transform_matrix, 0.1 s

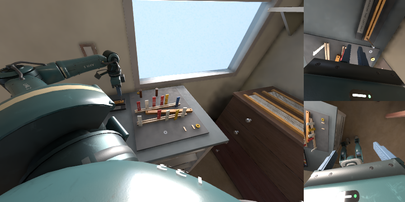R 390 -146 472, 0 0 -100, 0 -100 0, 110. L 281 562 168, -1 1 -100, 49 87 1, 20. Base. Head 47 42. Camera 86 61 548, 51 54 -67, 73 -68 0
right matrix: 1.000 0.000 0.000 0.390 0.000 -1.000 0.000 -0.146 0.000 0.000 -1.000 0.472; gripper: 0.110
left matrix: -0.874 0.485 -0.011 0.281 0.485 0.874 0.012 0.562 0.015 0.005 -1.000 0.168; gripper: 0.020
base: 0.000 0.000 0.000
head: 0.821 0.734

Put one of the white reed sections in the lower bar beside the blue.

right matrix: 1.000 0.000 0.000 0.390 0.000 -1.000 0.000 -0.145 0.000 0.000 -1.000 0.473
left matrix: -0.874 0.485 -0.008 0.320 0.485 0.874 0.008 0.524 0.011 0.003 -1.000 0.168
